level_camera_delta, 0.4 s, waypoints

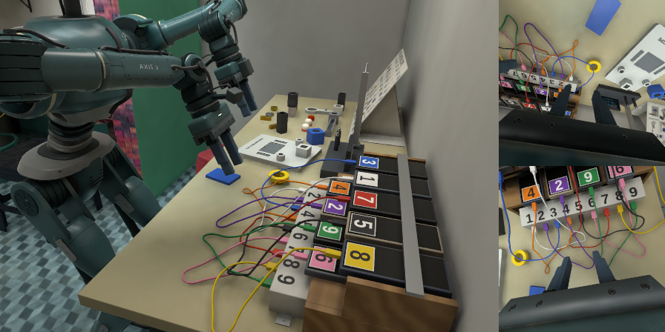R -33 345 698, 42 89 -15, -31 -1 -95, 40. L 2 284 888, 40 90 -14, 31 1 95, 40. Base. Camera 503, 0 45 89, 100 -1 0

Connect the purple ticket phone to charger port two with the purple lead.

R487503502500500501500 L497498502500500500500 B500500500
